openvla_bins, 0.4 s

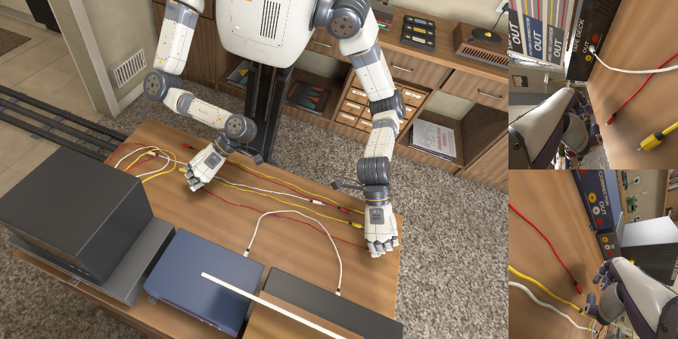R -180 26 880, -58 26 77, -40 73 -55, 10, tips 18 29 107, 18 65 108, 7 43 74, -10 40 66, -21 40 59. L 349 212 800, 44 68 59, 31 -73 61, 10, tips 17 -29 107, 18 -64 108, 6 -43 74, -10 -40 66, -21 -39 59. Camera 1572, 10 -60 -79

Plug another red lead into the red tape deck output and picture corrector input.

126 139 140 133 138 135 27 128 128 128 128 128 128 128 128 128 128 128 128 128 128 128 124 140 144 130 128 126 26 128 128 128 128 128 128 128 128 128 128 128 128 128 128 128
